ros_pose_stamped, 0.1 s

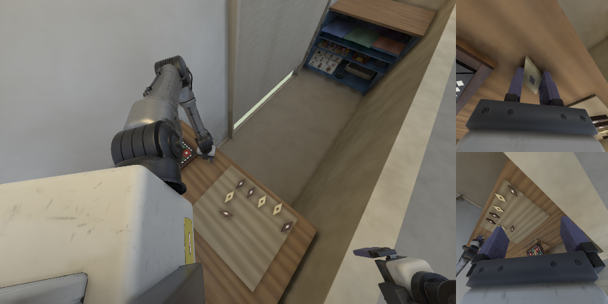R 480 -80 1244, 0 0 -100, 0 -100 0, 94. L 117 485 838, 1 0 -100, 95 -32 1, 30. Base. Camera 170 63 1669, 8 46 -88, 99 -16 0
right_pose: {position: {x: 0.4797, y: -0.0804, z: 1.2444}, orientation: {x: 1.000, y: 0.000, z: 0.000, w: 0.000}}
right_gripper: {position: 0.0940}
left_pose: {position: {x: 0.1173, y: 0.4852, z: 0.8382}, orientation: {x: 0.812, y: 0.583, z: 0.002, w: 0.003}}
left_gripper: {position: 0.0300}
base: {forward: 0.0000, left: 0.0000, turn_left: 0.000}

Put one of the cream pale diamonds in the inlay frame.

left_pose: {position: {x: 0.1173, y: 0.4852, z: 0.8452}, orientation: {x: 0.812, y: 0.584, z: 0.002, w: 0.002}}
left_gripper: {position: 0.0000}
base: {forward: 0.0000, left: -0.0003, turn_left: 0.000}
